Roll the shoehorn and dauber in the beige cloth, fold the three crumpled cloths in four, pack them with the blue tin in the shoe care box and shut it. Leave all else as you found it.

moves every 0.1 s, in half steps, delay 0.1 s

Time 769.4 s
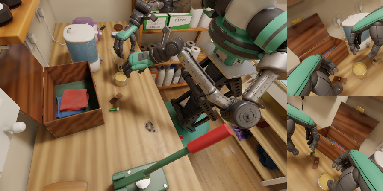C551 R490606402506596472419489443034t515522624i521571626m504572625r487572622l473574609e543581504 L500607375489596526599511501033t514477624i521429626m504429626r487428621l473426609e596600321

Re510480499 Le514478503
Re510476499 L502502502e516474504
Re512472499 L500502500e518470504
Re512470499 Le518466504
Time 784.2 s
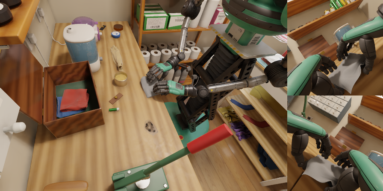C551 R531649400453575454439434455066t515508624i521591626m504586626r487585622l472590609e584586505 L537649385436575515575566493049t515485625i521420625m504421625r487420622l472421609e661592369

R504494502504500498500t500511500i500489500m500488500r500488500l500490500 L504492500500500496500t500496500i500505500m500505500r500505500l500505500
R504494502502500496500t500510500i500488500m500495500r500494499l500490499 L506494499500500496500t500496500i500505500m500505500r500505500l500505500
R504494504502500496500t500509500i500488500m500495500r500494499l500495500 L504494500500500496500t500495500i500505500m500505500r500505500l500505500
R502494504502500496500t500508500i500488500m500495500r500494500l500495500 L504496500500500496500t500494500i500505500m500505500r500505500l500505500
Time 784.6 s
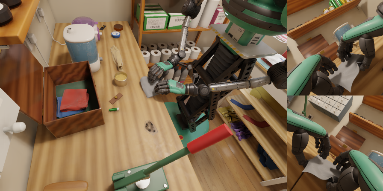C551 R532648401454577455438436454041t515520624i521577626m504574625r487573622l472576609e585585506 L538648385438577515577564493038t515480625i521426625m504428625r487427622l472427609e662592366

R504494504504500496500t500508500i500489500r500495500l500495500 L504494500499500494500i500505500m500505500r500505500l500505500
R504496502504500496500t500504500i500494500m500494500r500495500l500494500 L506494499499500494500t500494500i500506500m500505500r500506500l500505500
R506496503504500496500t500504500i500494500m500495500r500495500l500495500 L506496499499500494500t500495500i500505500m500505500r500505500l500505500
R504496504505500493500t500504500i500494500m500495500r500495500l500495500 L506498499499500494500t500494500i500505500m500505500r500505500l500505500
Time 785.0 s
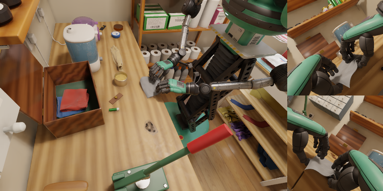C551 R533647401457579457436439453025t515527624i521566626m504567626r487566621l472569609e585584508 L539647385441579514579561492025t515474625i521433625m504434625r487433622l472433609e663591362

R504498504505500493500t500504500i500494500m500494500r500495500l500495500 L506498499499500492500t500495500i500505500m500505500r500505500l500505500
R504498504505500493500t500504500i500494500m500495500r500495500l500495500 L506498499499500492500t500495500i500505500m500505500r500505500l500505500
R504500504t500505500i500494500m500494500r500495500l500495500 L506498499499500494500t500494500i500506500m500505500r500505500l500505500
Ri500493500m500494500r500495500l500495500 Lt500494500i500506500m500505500r500505500l500505500
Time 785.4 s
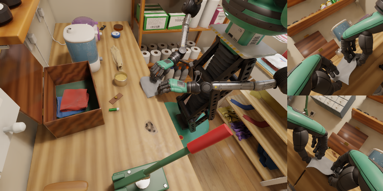C551 R534647402460582460434444451013t515532625i521558626m504561626r487560622l472563609e585583509 L541647385445582514582557492013t515468625i521439626m504440625r487439622l472439609e663591357

Rt500505500i500493500m500494500r500495500l500495500 Lt500494500i500506500m500505500r500505500l501505500
Rt500505500i500493499m500494500r500495500l500495500 Lt500494500i500506500m500505500r500505500l501505500
Rt499505500i500493498m500494499r500495500l500495500 Lt499494500i500506500m500506500r500505500l500505500
Rt500506499m500494499r500495500l500495500 Lt499493499i500507499m500506499r500505500l500505500
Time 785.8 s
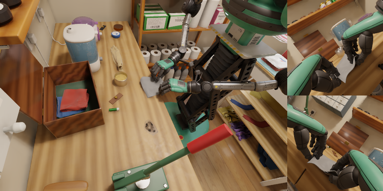C551 R534647402460583460434444450002t515536625i521552626m504554626r487554622l472557609e585583509 L541647384445583514582556492001t516462625i521445626m504446626r487445622l473445609e663591357

Rt500508499m500494499r500494500l500495500 Lt500492499i500508498m500506499r500505500l500505500
Rt500506498i500498499m500496499l500494500 Lt500491497m500503499r500505500
Rt501517495i499491497m500496498 Lt501479493i499512496m501506497
Rt502528489i498485494m500493496 Lt503469487i498517493m501509495
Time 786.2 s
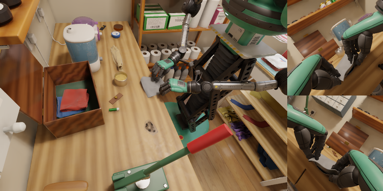C551 R534647402460583460434444450001t515536626i522552626m504551626r487548622l472550609e585584509 L541647384445583514582556492000t515462626i522448626m504448627r487452622l472451609e663591357

Rt503534485i497481492m500491495 Lt503466484i498519491m501510494
Li498519492
Lm500504498
Rt504535485m502490495 Li499521491
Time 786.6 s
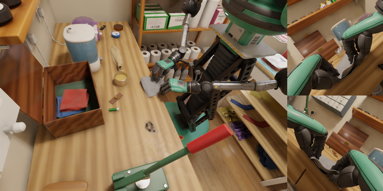C551 R534647402460582460434444451000t515536626i523550626m503551626r487547622l472549609e585584509 L541647385445583514582556492000t514455624i520446627m505454623r487453622l473451609e663591357

Lt504472486
Ri496482492
hold
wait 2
R496488502500500498500 L498488496500500498500
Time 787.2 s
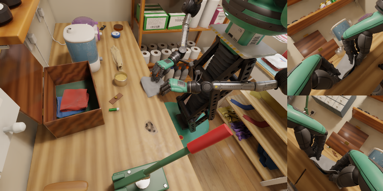C551 R534647402460582460434444451000t516537626i523551626m504552627r487547622l472549609e585584509 L541647384445583514582556492000t515454624i523446627m504454623r487453622l473451609e663591357

R494478505502500496500 L495476494502500496500
R490472503501500494500 L493472495502500496500
R490476501503502494500 L493476495501500494500
R490476499503502494500e479488508 L491476495501500492500
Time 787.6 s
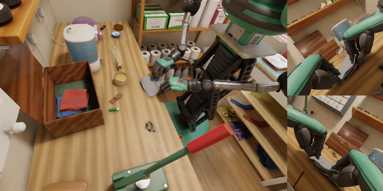C551 R533643403463584460432446450000t516537626i523551626m504552627r487547622l472549609e583582511 L540643384447584515584554493000t515454624i523446627m504454623r487453622l473451609e662590350

R490478501503500494500 L492476497503500492500
R492486501 L496486496
hold
hold
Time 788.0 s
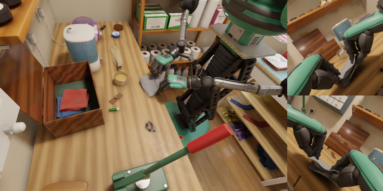C551 R532639402466586461430449450000t516537626i523551626m504552627r487547622l472549609e580580512 L539640384451586516586550493000t515454624i523446627m504454623r487453622l473451609e659589343

hold
R502508504 L498496498
R504514504500500502500 L492492497
R506518503498500504500 L490490497
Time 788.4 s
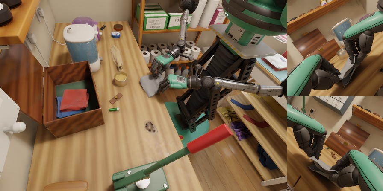C551 R532640402466586461430449450000t516537626i523551626m504552627r487547622l472549609e581580511 L539639384451586516586551493000t515454624i523446627m504454623r487453622l473451609e659589343

R504518502499500506500t503535484 L490492497
R504518504 L490498497
R504514504500500504500 L487504493498500502500
R504514504500500504500 L485506493
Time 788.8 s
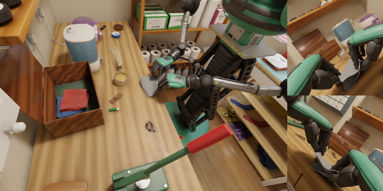C551 R533643402463584460432447450000t516537626i523551626m504552626r487547622l472549609e583582510 L537639384451586516586550493000t515454624i523446627m504454623r487453622l473451609e657590342

R504514504500502504500 L487508493
R505514506500502504500 L487508493498500502500
R505514506500500504500 L487508491
L491510491498500504500
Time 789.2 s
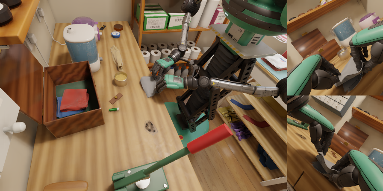C551 R534645402461583460433444451000t516537626i523551626m504551626r487547622l472549609e584583509 L534641383450585516585551493000t515454624i524446627m504454623r487453622l473451609e655591343

R501506506500500500500 L495512492
R501504506 L499516492498498504500
L499514494t503474487
L501516492498500504500
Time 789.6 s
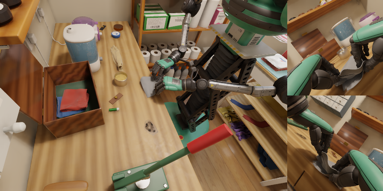C551 R534645402460582459433444451000t516537626i523551626m504551626r487547622l472549609e585583509 L533643383448584515584553493000t515454624i524446627m504455623r487453622l473451609e655592347

L501514494
L501510494498500502500
L499504494
hold
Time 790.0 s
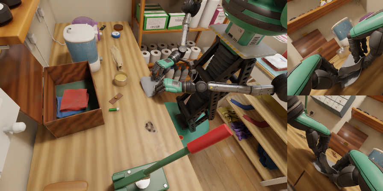C551 R534645402460582459433444451000t516537626i523551626m504551626r487547622l472549609e585583509 L534646382447583515583555492000t515454624i524446627m504455623r487453622l473451609e656592350

hold
R503504506500500502500t502531486i496483492m501492495r500501500l500502500
R505504506500500504500t501517493i498494497m500499497r500507500l500505500
R505504506500500504500t499500498i498508500m500508499r500513500l499512501
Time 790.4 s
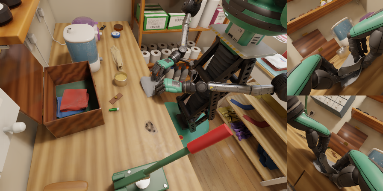C551 R534646402459582459434443451000t516538625i524553626m504553626r487549622l472551609e585583509 L534646382447583515583555492000t515454624i524446627m504455623r487453622l473451609e656592350

R505504506500500504500t499502499i498500499m500501499r500505500l500505500
R505504508500500504500t498495500i498504499m500505500r500506500l500506500
R507504505498500504500t499489500i499508499m500508500r500508500l501506499
R506502503498500504500t499484500i499515499m500514500r500514500l500511500
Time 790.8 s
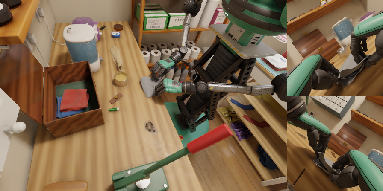C551 R535646404457580459436441451009t515535624i521559625m504559625r487559622l472560609e586583510 L534646382447583515583555492000t515454624i524446627m504455623r487453622l473451609e656592350

R508502501t500483500i500517500m500515500r500517500l500516500
R506502501500500502500t500487500i500513500m500512500r500513500l501513500
R508502503498500504500t500493500i500507500l500511500
R515502511i500502500
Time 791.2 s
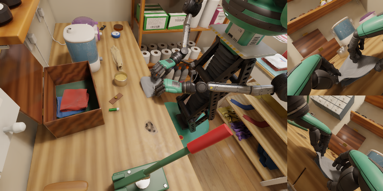C551 R536647404455579459437439452043t515518624i521576625m504575625r487576622l473576609e587584510 L534646382447583515583555492000t515454624i524446627m504455623r487453622l473451609e656592350

R524500520
R529500525m500501500
R529494525502500498500
R515468531503500488500
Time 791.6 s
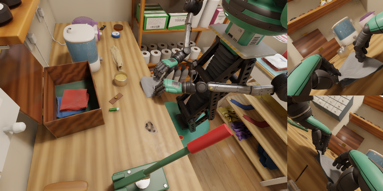C551 R541647409455579459437439452044t515517624i521576625m504576625r487577622l472579610e589582514 L534646382447583515583555492000t515454624i524446627m504455623r487453622l473451609e656592350

R499440534506500477500t500502500i500498500m500498500r500498500l500499500
R477434530512498475500t501506500m500499500l500498500
R462446520518494474500t500502500m500498500l500499500e445446531
R453452511518490476500t500505500i500497500l500499500e429446519
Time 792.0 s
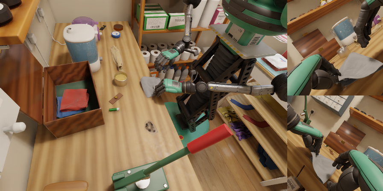C551 R539636414469588464430453447039t515521624i521574625m504575625r487575622l472578610e583572522 L534646382447583515583555492000t515454624i524446627m504455623r487453622l473451609e656592350

R451458509518490474500t500502500m500497500r500497500l500499500
R446476499518492476500t500504500i500495500m500495500r500495500l500493500
R441494490516492478500t500504500i500495500m500495500r500495500l500496500
R438504482514492479500t500504500i500495500m500495500r500495500l500496500
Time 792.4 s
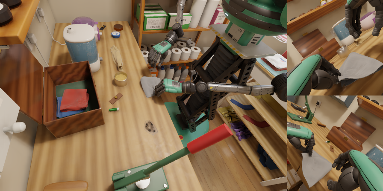C551 R529631415485595473427471438031t515524624i521569625m504570625r487571622l472573610e570564522 L534646382447583515583555492000t515454624i524446627m504455623r487453622l473451609e656592350

R436506482512494479500i500499500m500499500r500496500l500496500
R436506482512494479500t501511497i500495499m500497499
R440508484512494481500t500502500i500499500m500499500
R461504490509496487500t500508498i500495499m500497499
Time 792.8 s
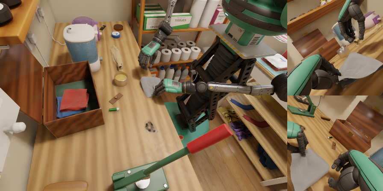C551 R517632411500598481428487432019t516532623i521565625m504567625r487567622l472569610e558561514 L534646382447583515583555492000t515454624i524446627m504455623r487453622l473451609e656592350

R485500495t499495501i500501500m500499500
hold
Rm500500501
Ri500501501
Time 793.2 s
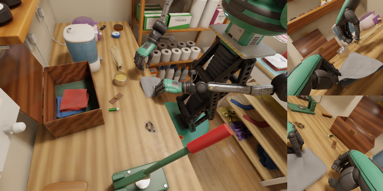C551 R515632411502598483428490432023t515528624i521566625m504566625r487567622l472569610e556560512 L534646382447583515583555492000t515454624i524446627m504455623r487453622l473451609e656592350

hold
hold
L504492500
L508484499
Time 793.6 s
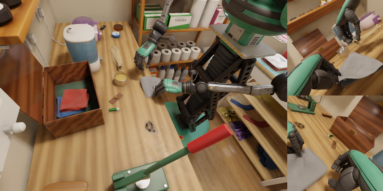C551 R515632411502598483428490432024t515527624i521566626m504566625r487567622l472569610e556560513 L534645382447583515583555492000t515454624i524446627m504455623r487453622l473451609e656592349

L510478501
L510482501
L510492501
L512502501
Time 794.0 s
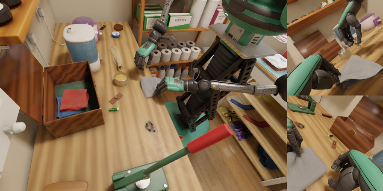C551 R515632411502598483428490432024t515527624i521566626m504566625r487567622l472569610e556560513 L536642382447583515583555492000t515454624i524446627m504455623r487453622l473451609e658591347

L512506501
L512508503
L514508503
L514508501t503475487i496520491m501503498
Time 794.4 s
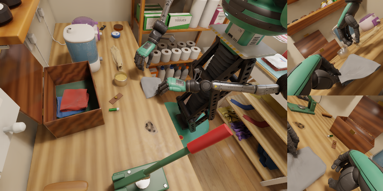C551 R515632411502598483428490432024t515527624i521566626m504566625r487567622l472569610e556560513 L538644382447583515583555492000t515454624i524446627m504455623r487453622l473451609e661591350

L508504501t502484492i496514494m500498500r500496500l499496500
L504504502t501502498i498500498m500491501r500492500l499492500
L500502500t501515501i500490500m500485503r499482502l499485501
L500502500t501518502i500491499m500488502r500487500l500489500
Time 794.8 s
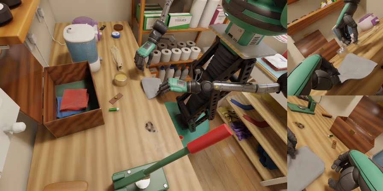C551 R515632411502598483428490432024t515527624i521566626m504566625r487567622l472569610e556560513 L540645382447583515583555492000t515455622i521441627m504449623r487444622l472443610e662591351

L500502500t500519502i500493498m500487502
L502502498t500505501i500501499m500496501r501501499l501499499
L505500485500500496500t500503500i500498500m500494501r500497500l501495500
L507498471501500494500r500497500
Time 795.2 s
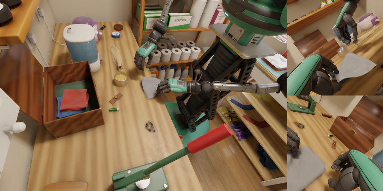C551 R515632411502598483428489432024t515527624i521566626m504566625r487567622l472569610e556560513 L540645381447584515584554492019t515471625i521436625m504438625r487437622l472436609e662590350

L508496461501500494500i500498500l500496500
L506494461501498492500
L498486474498496484500e475480428
L489478487494494476500e454480420
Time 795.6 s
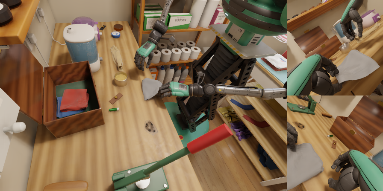C551 R515632411502598483428490432024t515527624i521566626m504566625r487567622l472569610e556560513 L541644375453587514587548493022t515472624i521434625m504435626r487434622l472432609e660587338

L485474493489492471500e443482427
L486476497489490469500e441492451
L483482508493488471500e444506481
L480490518496486474500e447518511
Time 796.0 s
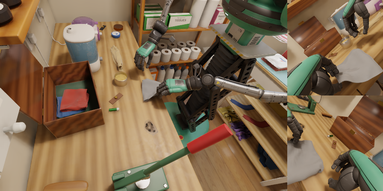C551 R515632411502598483428490432024t515527624i521566626m504566625r487567622l472569610e556560512 L539640374471595506596530497023t515472624i521434625m504434626r487434622l472432609e649586328

L476496526496486476500
L477496528496486476500
L475496529496486476500
L476496526496486478500
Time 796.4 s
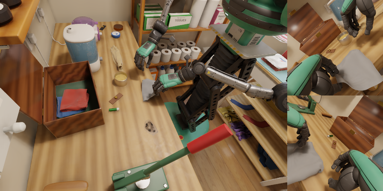C551 R515632411502598483428489432024t515527624i521566626m504566625r487567622l472569610e556560512 L534639379486599501599513506023t515472624i521434625m504434626r487434622l472432609e638590335

L485498515497492486500
L495498507
hold
L502498500500500500500
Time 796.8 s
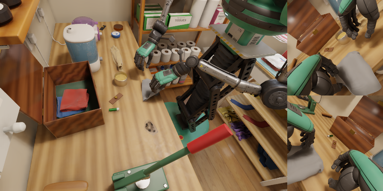C551 R515632411502598483428490432024t515527624i521566626m504566625r487567622l472569610e556560512 L533639381493600499599507509023t515472624i521434625m504434626r487434622l472432609e634592339

hold
L500500500
hold
Lt500505500i500495500m500495500r500495500l500495500
L504500500t500507500i500493500m500493500r500493500l500493500
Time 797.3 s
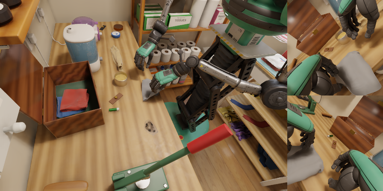C551 R515632411502598483428490432024t515527624i521566626m504566625r487567622l472569610e556560512 L533639381493600499599507509024t515473624i521433625m504433626r487433622l472431609e634592339

L506500497t500506500
L508500497
L506500497
L506500499
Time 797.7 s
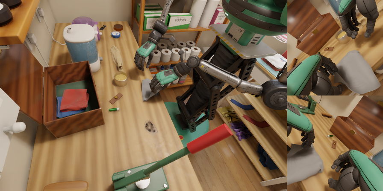C551 R515632411502598483428490432024t515527624i521566626m504566625r487567622l472569610e556560512 L534639381493600499599507509036t515479624i521427625m504428626r487427622l472425609e635592338

L506500499t500505500i500496500m500495500r500496500l500495500
L508500499t500510500i500490500m500490500r500490500l500490500
L510500499t500513500i500487500m500487500r500487500l501489500
L510500499
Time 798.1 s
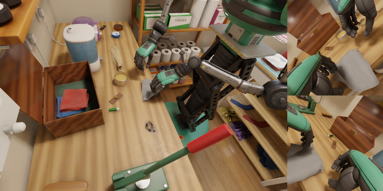C551 R515632411502598483428490432024t515527624i521566626m504566625r487567622l472569610e556560513 L535639380493600499599507509054t515487624i521418626m504418626r487418622l473416609e636592338

L510500499
L510500499l500499500
L510500497l499498500
L510500497
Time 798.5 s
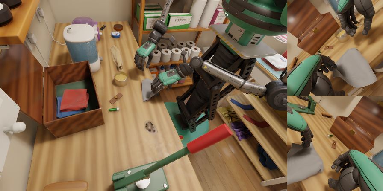C551 R515632411502598483428490432024t515527624i521566626m504566625r487567622l472569610e556560513 L537639380493600499599507509063t515492624i521414625m504414626r487413622l473412609e638591337

L508494497
L508484495
L507476493
L509472491
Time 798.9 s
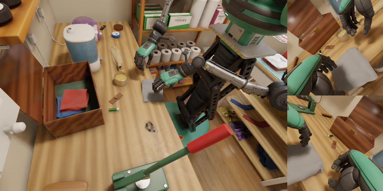C551 R515632411502598483428490432024t515527624i521566626m504566625r487567622l472569610e556560512 L539637379493600499599507509064t515493624i521414625m504414626r487413622l472411609e640591336

L507476493
hold
hold
hold
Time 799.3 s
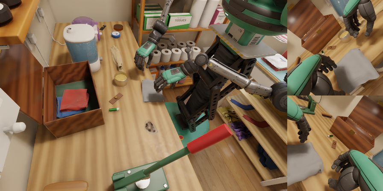C551 R515632411502598483428490432024t515527624i521566626m504566625r487567622l472569610e556560512 L540634378493600499599507509064t515493624i521414625m504414626r487413622l472411609e640590335

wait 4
L485510493501498494500t500494500i500505500m500506500r500505500l500506500
L473520487501494490500t500489500i500511500m500511500r500511500l500511500
L464528483501492488500t500488500i500512500m500512500r500512500l500511500
L464528483501494488500t500498500i500503500m500501500r500506500l500505500
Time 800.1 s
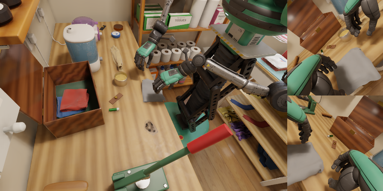C551 R515632411502598483428489432024t515527624i521566626m504566625r487567622l472569610e556560512 L537637377497600500599503512049t515485624i521421626m504421626r487421622l472420609e635591336

L464526483503494486500t500493499i500503499m500502499r500505500l500505500
L466526483503494488500t499500500i500503500m500503500l500501500
L477526488501496492500t500497500i500505500m500505500l500503500
L489524495500498498500t500496500i500502500m500501500
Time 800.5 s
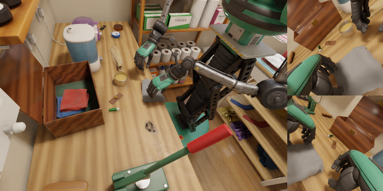C551 R515632411502598483428490432024t515527624i521566626m504566625r487567622l472569610e556560512 L530642374506600501599493516039t515480624i521426625m504426625r487427622l472425609e628592339

L496524498t501483497i500507499m500504499
L496522498t500499500i500501500m500501500
L492514499t501493498i500505499m500504499
L488504497t500507501i500497500m500500501
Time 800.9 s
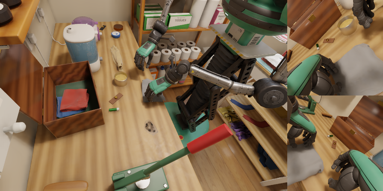C551 R515632411502598483428490432024t515527624i521566626m504566625r487567622l472569610e556560512 L529647373507600501598493516027t515472623i521431625m504429625r487428622l472426609e627592340

L484502496
L484500496i500497501
L484500496m500499500
L485498495
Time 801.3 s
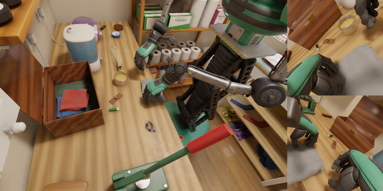C551 R515632411502598483428490432024t515527624i521566626m504566625r487567622l472569610e556560512 L526647372507600501598493516033t515477624i521429625m504429626r487428622l472426609e624592341

L485498495
L485500495e484496496
L484500496
L484500496
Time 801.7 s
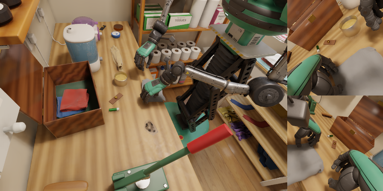C551 R515632411502598483428490432024t515527624i521566626m504566625r487567622l472569610e556560513 L523647372507600501598493516033t515477624i521429625m504428626r487428622l472426609e621591340

L484498496
L484498496
L485500495
L487498495
